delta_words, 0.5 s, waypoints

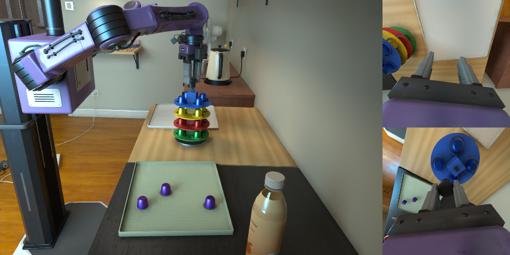R 11 229 998, -1 100 -1, 74 1 67, 33. L 15 254 1258, 0 100 0, 28 0 96, 56. Base. Camera 490, 1 38 92, 100 -3 0

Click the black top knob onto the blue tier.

R right 5 up 10 away 40 cw 1 close 9 L right 0 tipaway 0 B500500500
